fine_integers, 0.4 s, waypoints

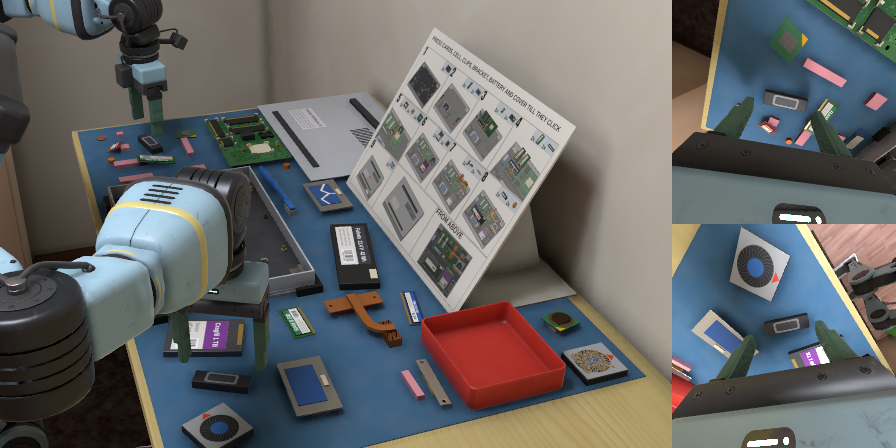R 391 -332 50, 1 0 -100, -88 48 -1, 83. L 419 385 51, 0 1 -100, 23 -97 -1, 80. Base. Camera 223 -1200 734, 29 82 -50, 94 -33 1
39072,-33153,4989,-16057,26952,-121,8298,41923,38504,5134,-31136,-3625,-13,8050,0,0,0

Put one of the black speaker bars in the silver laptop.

38742,-32961,1960,-16118,26913,-126,8297,41925,38510,5144,-31143,-3585,-20,8050,17,-1,0
